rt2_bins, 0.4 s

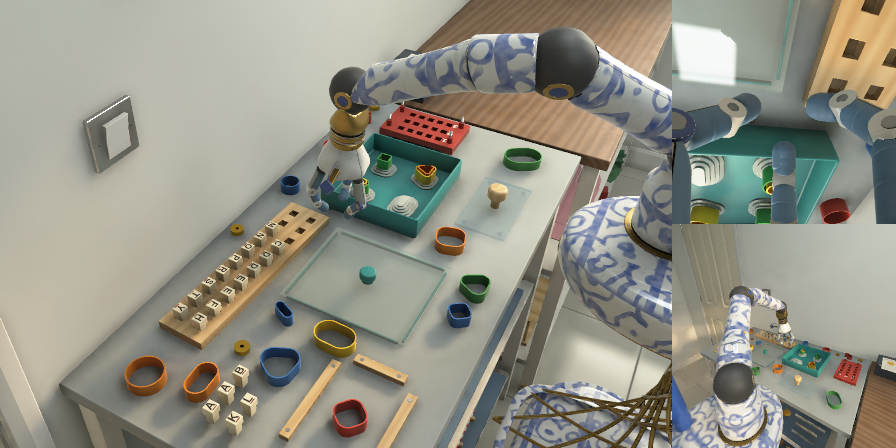R 612 202 73, 11 -5 -99, 93 -33 12, 37, tips 0 -27 146, 23 13 146, -23 13 147. Base. Camera 129 1099 864, 37 -68 -64, -87 -49 2

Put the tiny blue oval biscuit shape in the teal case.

0 121 189 128 124 127 232 189 128 128 128 128 128 128 128 128 128 128 128 128
